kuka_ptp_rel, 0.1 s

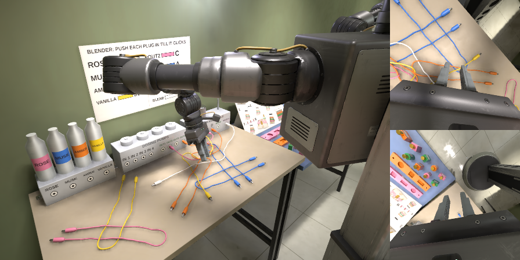R joints 115 25 -106 138 -70 12 -70, 374 -169 248, 0 0 -100, -100 -2 0, 26. L joints 89 67 -108 127 -70 9 26, 316 350 110, -25 -25 -94, -84 54 9, 26. Torso joints 794. Camera -393 519 590, 88 -16 -45, -19 -98 -2

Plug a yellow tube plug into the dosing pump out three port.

R: PTP_REL {A1 -0.01, A2 0.03, A3 -0.01, A4 -0.02, A5 0.00, A6 0.00, A7 -0.05}
L: PTP_REL {A1 -1.27, A2 0.10, A3 -0.63, A4 2.11, A5 -1.13, A6 -2.24, A7 -8.52}
